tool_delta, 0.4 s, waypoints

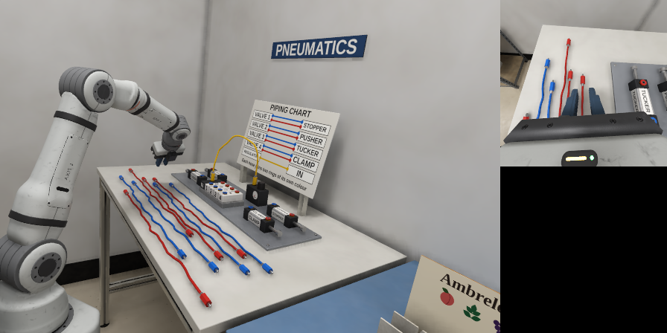R -312 321 1224, -37 73 58, 77 -10 63, 20. Base. Camera 1240, 3 24 97, 99 -11 0

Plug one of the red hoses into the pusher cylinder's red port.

R483497538499510517500 B500500500
